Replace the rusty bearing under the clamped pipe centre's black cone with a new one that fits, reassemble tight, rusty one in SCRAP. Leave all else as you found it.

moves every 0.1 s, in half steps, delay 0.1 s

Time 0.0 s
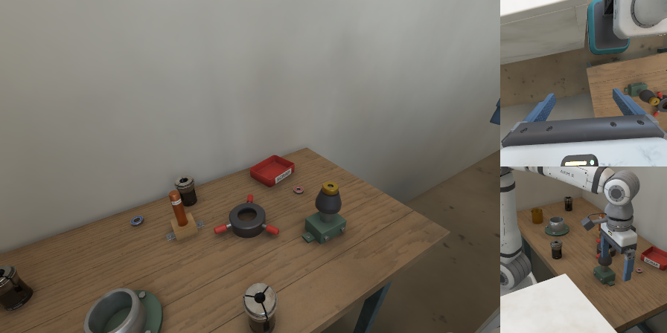C532 R616547349501600501408501462110e570483268

hold
B504500500
B514500500
B524500500
B528500500
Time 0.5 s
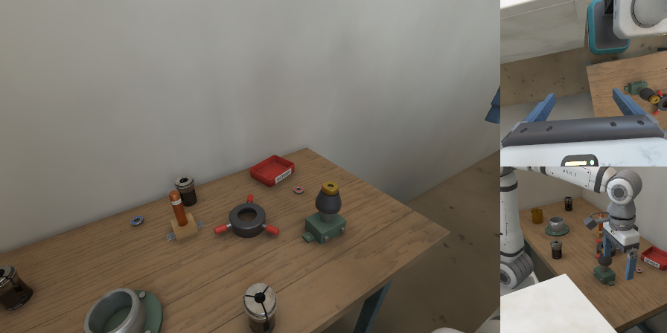C532 R614547354501600501408501462110e568483273

B523500500
B512500500
hold
hold
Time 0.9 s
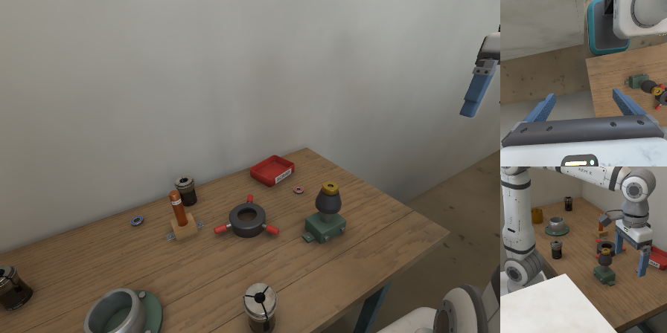C532 R611547360501600500408501462110e566483279

hold
hold
hold
R476500497500504500460
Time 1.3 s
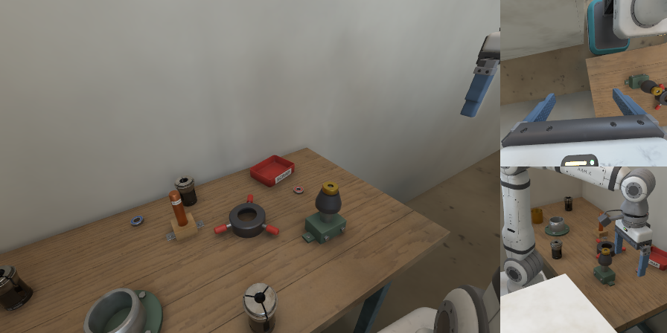C532 R611547360501600501408501462110e566483279

R448500497498510502460
R422500494498516502460
R408502492500520500460
R397504491500520500460
